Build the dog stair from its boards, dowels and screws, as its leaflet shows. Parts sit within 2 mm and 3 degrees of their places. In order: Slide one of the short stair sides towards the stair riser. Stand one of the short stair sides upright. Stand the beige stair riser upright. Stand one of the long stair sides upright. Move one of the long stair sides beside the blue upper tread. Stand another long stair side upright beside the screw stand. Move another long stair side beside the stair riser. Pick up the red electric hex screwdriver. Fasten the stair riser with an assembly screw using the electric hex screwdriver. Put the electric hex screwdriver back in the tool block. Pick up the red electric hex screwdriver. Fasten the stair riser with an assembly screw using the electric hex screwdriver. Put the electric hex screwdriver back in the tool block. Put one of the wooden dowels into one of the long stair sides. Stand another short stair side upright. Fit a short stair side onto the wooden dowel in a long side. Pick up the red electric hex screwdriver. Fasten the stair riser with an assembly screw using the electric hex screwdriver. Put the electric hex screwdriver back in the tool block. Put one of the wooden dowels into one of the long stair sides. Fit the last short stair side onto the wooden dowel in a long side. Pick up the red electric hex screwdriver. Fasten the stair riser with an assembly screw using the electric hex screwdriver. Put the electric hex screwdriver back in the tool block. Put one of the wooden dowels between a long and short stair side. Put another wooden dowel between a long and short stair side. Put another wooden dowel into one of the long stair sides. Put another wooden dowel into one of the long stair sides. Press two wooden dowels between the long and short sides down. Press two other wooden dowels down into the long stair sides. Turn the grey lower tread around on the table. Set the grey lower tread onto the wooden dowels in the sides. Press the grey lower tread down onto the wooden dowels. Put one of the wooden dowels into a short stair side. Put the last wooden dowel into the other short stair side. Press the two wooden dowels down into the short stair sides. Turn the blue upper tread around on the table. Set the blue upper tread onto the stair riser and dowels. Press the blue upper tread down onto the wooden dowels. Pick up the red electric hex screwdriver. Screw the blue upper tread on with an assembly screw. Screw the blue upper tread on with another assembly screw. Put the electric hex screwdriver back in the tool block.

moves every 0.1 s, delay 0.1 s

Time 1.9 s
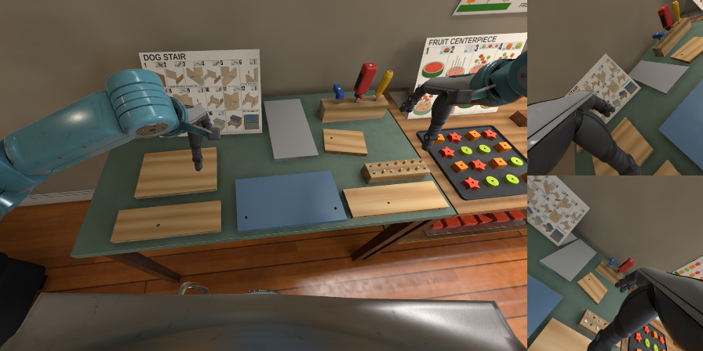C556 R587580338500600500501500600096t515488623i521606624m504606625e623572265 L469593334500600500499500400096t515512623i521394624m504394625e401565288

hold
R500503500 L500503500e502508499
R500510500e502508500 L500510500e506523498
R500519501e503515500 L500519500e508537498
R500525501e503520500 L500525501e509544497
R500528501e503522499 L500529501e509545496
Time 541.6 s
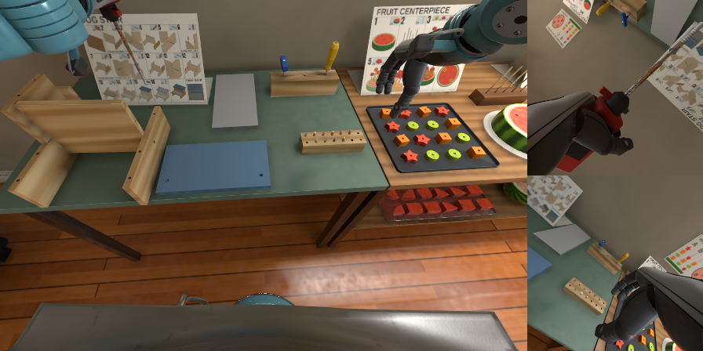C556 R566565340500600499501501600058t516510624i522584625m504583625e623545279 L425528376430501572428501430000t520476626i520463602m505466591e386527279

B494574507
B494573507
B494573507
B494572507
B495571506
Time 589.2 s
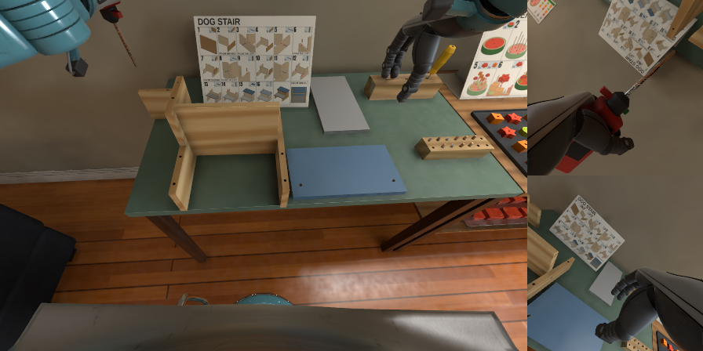C556 R565556339500600498501502600058t516510624i521583625m504583625e620542283 L425528375430500571429499430000t522476626i520462602m505467590e386533280

B528445482
B529442481
B530439480
B531438479
B532436478
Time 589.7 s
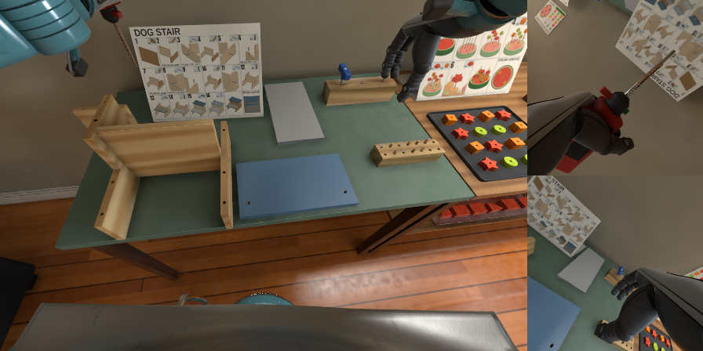C556 R565556339500600498501502600058t516510624i521583625m504583625e616542282 L425528375430500571429499430000t522476626i520462602m505467590e382533277

B532435478
B532435478
B532434478
B533434478
B533435478
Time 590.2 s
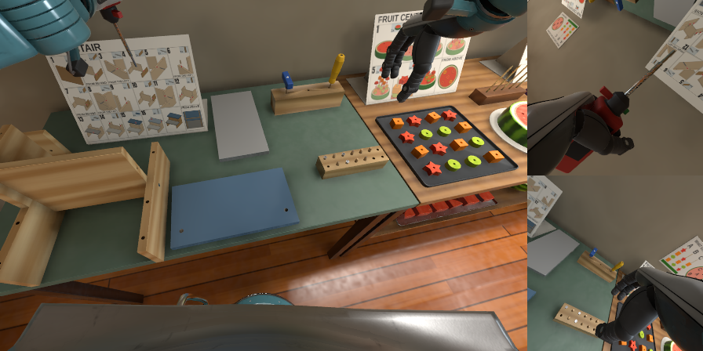C556 R565556339500600498501502600058t516510624i521583625m504583625e620542283 L425528375430500571429499430000t522476626i520462602m505467590e386533280

B532436479
B531437479
B531438479
B530440480
B529443481
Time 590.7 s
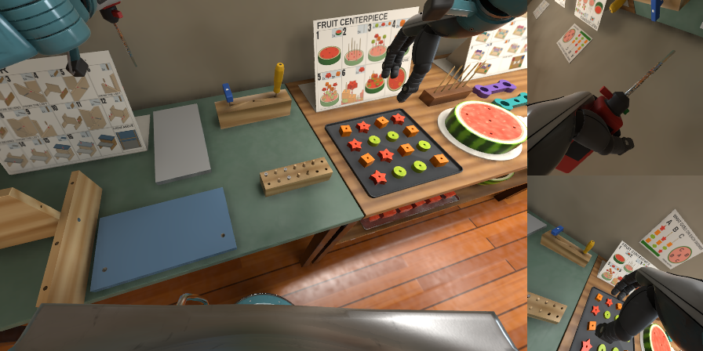C556 R565556339500600498501502600058t516510624i521583625m504583625e620542283 L425528375430500571429499430000t522476626i520462602m505467590e386533280

B527446482
B526449483
L500499499 B524452484
B522455485
B521459486
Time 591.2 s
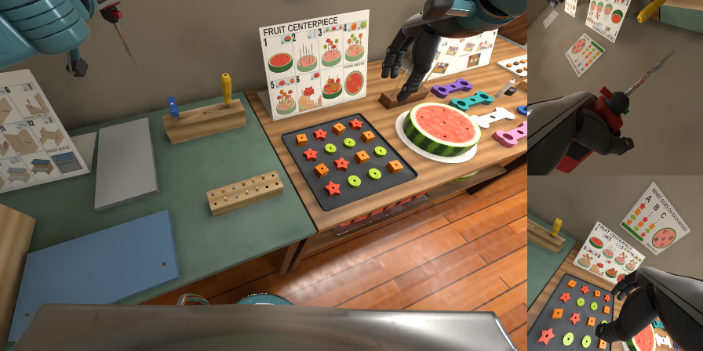C556 R565556339500600498501502600058t516510624i521583625m504583625e620542283 L426528375430500571429499430000t522476626i520462602m505467590e386533280

B519464488
B516468489
B514472491
B512477492
B509482494
